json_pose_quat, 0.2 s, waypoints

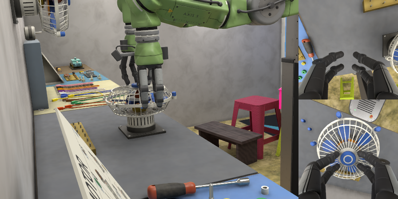R 532 -96 172, 0 0 -100, -34 94 0, 44, tips 18 -29 147, 18 31 147, -18 31 147, -18 -31 147. L 571 154 158, 0 0 -100, -23 -97 0, 22, tips 19 19 146, 18 -19 147, -18 -19 146, -18 18 147. Base. Camera 836 970 355, -30 -93 -22, -95 32 -7
{"right": {"position": [0.532, -0.096, 0.172], "rotation": [0.001, -0.175, 0.985, -0.002], "gripper": 0.044, "thumb": [0.018, -0.029, 0.147], "index": [0.018, 0.031, 0.147], "middle": [-0.018, 0.031, 0.147], "ring": [-0.018, -0.031, 0.147]}, "left": {"position": [0.571, 0.154, 0.158], "rotation": [0.002, 0.993, -0.114, 0.000], "gripper": 0.022, "thumb": [0.019, 0.019, 0.146], "index": [0.018, -0.019, 0.147], "middle": [-0.018, -0.019, 0.146], "ring": [-0.018, 0.018, 0.147]}, "base": [0.000, 0.000, 0.000]}

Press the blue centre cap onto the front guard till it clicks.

{"right": {"position": [0.534, -0.081, 0.179], "gripper": 0.042, "index": [0.018, 0.030, 0.147], "middle": [-0.018, 0.029, 0.147], "ring": [-0.018, -0.029, 0.147]}, "left": {"gripper": 0.021}}
